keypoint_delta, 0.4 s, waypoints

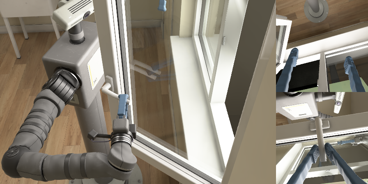R -81 783 740, 1 0 100, -2 -100 0, 16. L 98 635 1155, 0 100 0, 42 0 91, 124. Camera 2102, -3 71 71, 100 4 0

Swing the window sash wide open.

R426496397557473492557505491 L500500500500500501500500501
